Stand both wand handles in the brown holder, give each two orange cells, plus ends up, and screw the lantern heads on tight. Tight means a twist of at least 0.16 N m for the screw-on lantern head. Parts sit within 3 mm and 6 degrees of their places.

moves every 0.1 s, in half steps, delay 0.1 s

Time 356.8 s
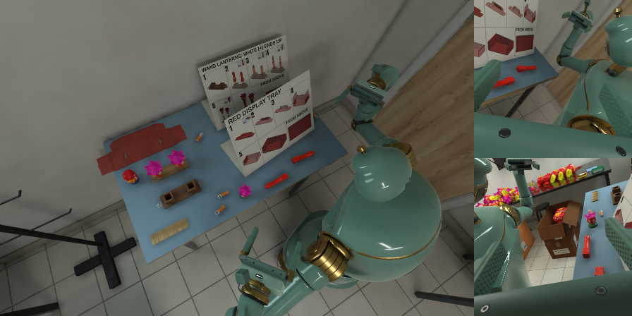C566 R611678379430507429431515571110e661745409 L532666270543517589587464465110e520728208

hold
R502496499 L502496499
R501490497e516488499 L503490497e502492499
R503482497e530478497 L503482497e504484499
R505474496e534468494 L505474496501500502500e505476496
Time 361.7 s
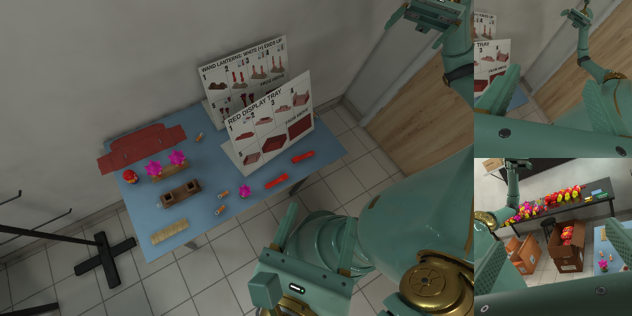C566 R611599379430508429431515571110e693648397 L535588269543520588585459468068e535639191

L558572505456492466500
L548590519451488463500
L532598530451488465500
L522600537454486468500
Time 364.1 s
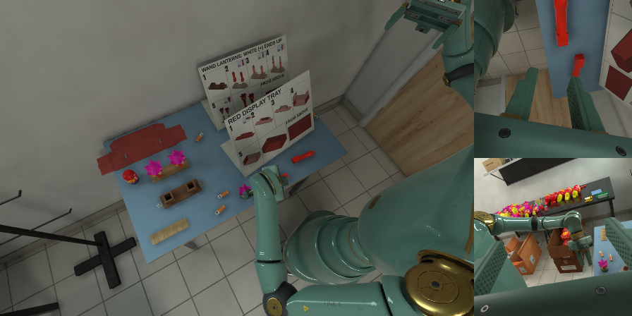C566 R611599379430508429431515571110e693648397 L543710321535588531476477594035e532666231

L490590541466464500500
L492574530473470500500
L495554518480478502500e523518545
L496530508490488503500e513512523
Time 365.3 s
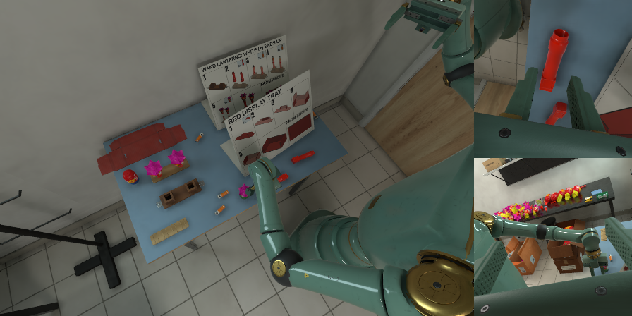C566 R611599379430508429431515571110e693648397 L541733329530594517451500587035e539673250

L509564508500498500500
L509554508
L508538506
L505520503
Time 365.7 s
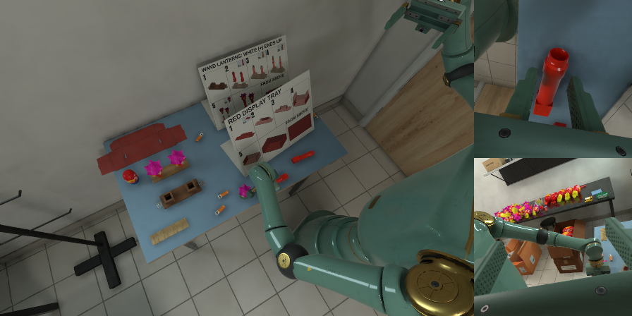C566 R611599379430508429431515571110e693648397 L543746331530594516451500587035e544677254

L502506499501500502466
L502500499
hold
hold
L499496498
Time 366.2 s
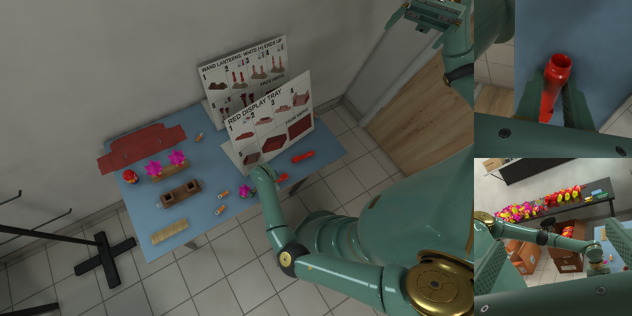C566 R611599379430508429431515571110e693648397 L543747331529594517451500587022e546678255

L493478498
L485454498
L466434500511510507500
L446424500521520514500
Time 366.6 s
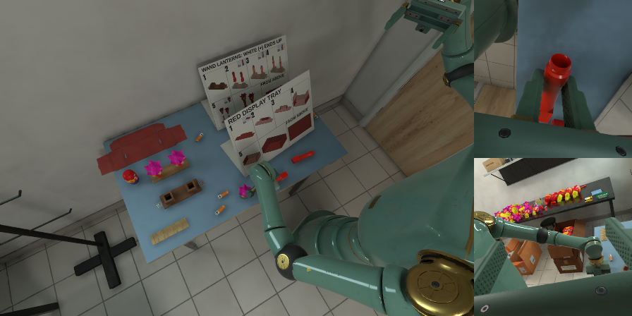C566 R611599379430508429431515571110e693648397 L541741331529594517451499587022e543676254

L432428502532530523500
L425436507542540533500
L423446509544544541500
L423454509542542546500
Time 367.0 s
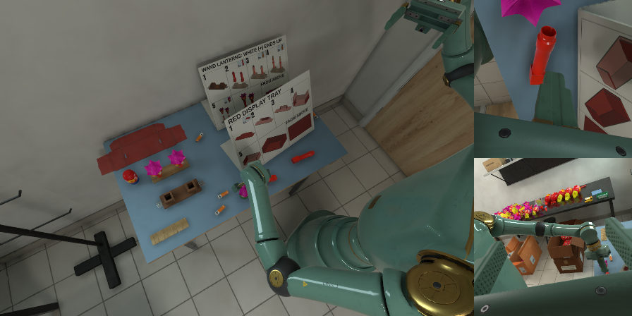C566 R611599379430508429431515571110e693648397 L526726332516592535478468592000e536670245

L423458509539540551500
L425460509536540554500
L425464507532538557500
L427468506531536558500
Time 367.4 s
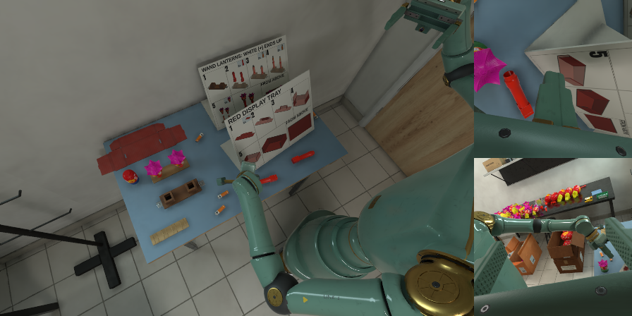C566 R611599379430508429431515571110e693648397 L510717334498582557523445580000e534668236

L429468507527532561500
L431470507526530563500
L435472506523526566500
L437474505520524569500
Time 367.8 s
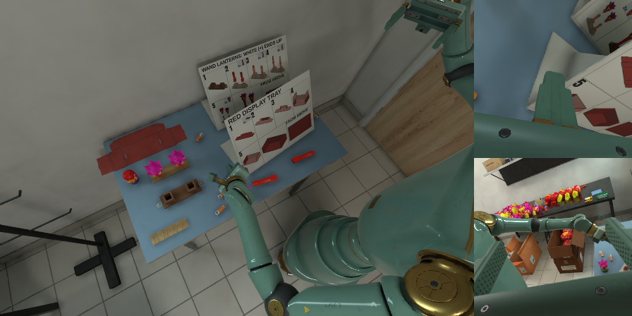C566 R611599379430508429431515571110e693648397 L495710336481565574565452559000e534667230

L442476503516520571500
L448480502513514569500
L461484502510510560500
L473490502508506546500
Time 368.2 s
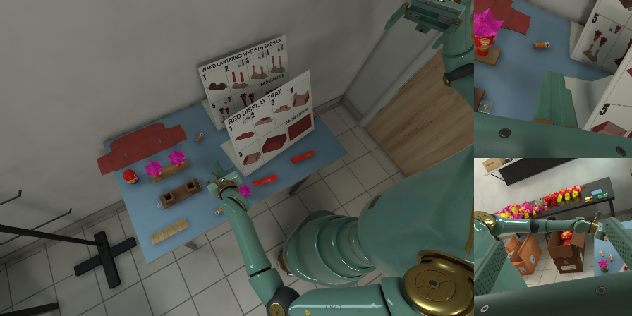C566 R611599379430508429431515571110e693648397 L484705337465542583589487544000e535668228

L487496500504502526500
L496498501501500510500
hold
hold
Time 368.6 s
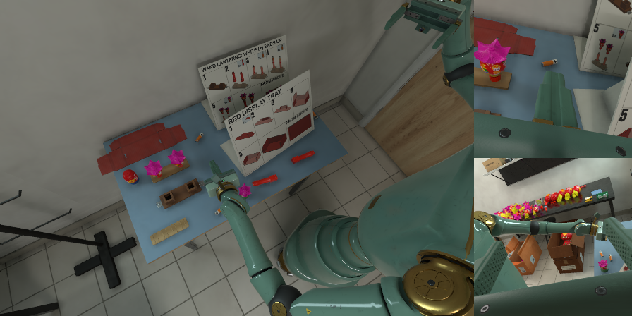C566 R611599379430508429431515571110e693648397 L481704337460534585591501542000e537671228

L506504498497498482534
L516506497493496464500
L530510497490494449500
L545516496485490438500
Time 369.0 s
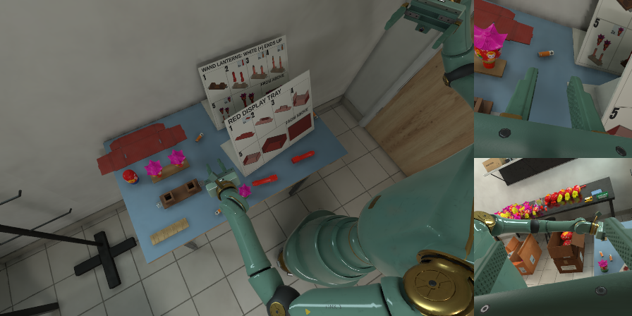C566 R611599379430508429431515571110e693648397 L483705337465543583589487544034e535669228

L553520496482484434500
L561522495477482434500
L565524494475478434500
L568524491472474436500
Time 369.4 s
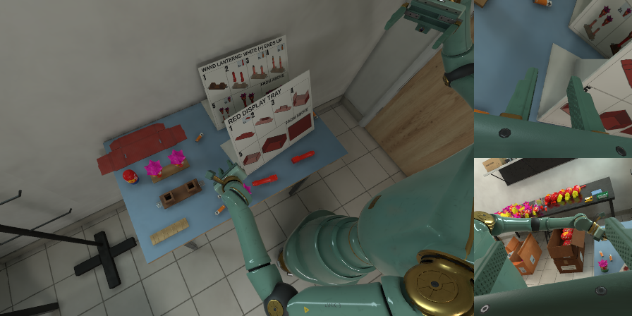C566 R611599379430508429431515571110e693648397 L495710336482567572567455559034e533666230

L570524491468472439500
L571526493466470444500
L571528493462468447500
L570530491461466447500
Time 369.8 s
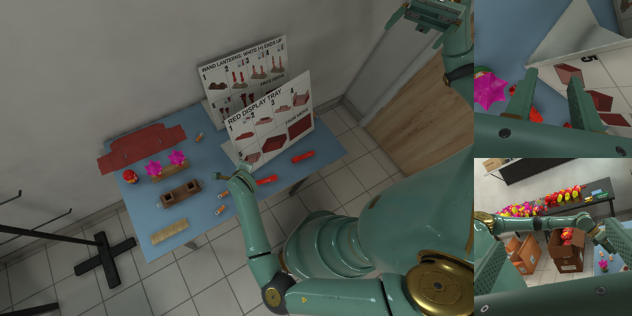C566 R611599379430508429431515571110e693648397 L509716334501585553530449581034e532665236

L570532489458462452500
L566534490455462455500
L562536491452464460500
L554538492454466466500
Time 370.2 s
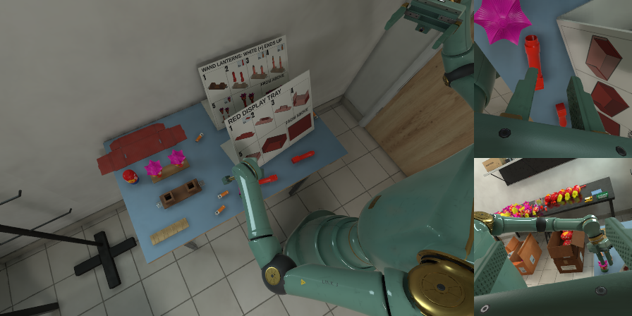C566 R611599379430508429431515571110e693648397 L523723332521594528490473596034e533665246

L538536494464472478500
L524530497475482487500
L511516496487492493500
hold
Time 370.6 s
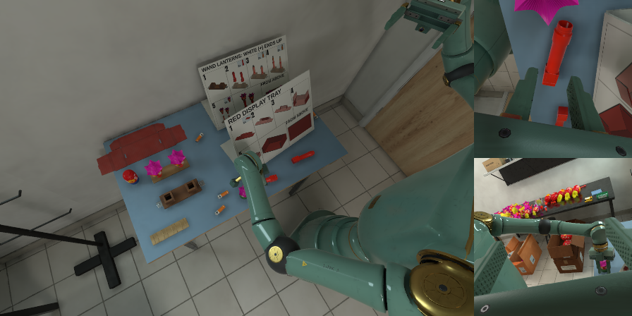C566 R611599379430508429431515571110e693648397 L531730331532594511470499595034e536665258

hold
L500500500
L501504502
L504524505
L506546506
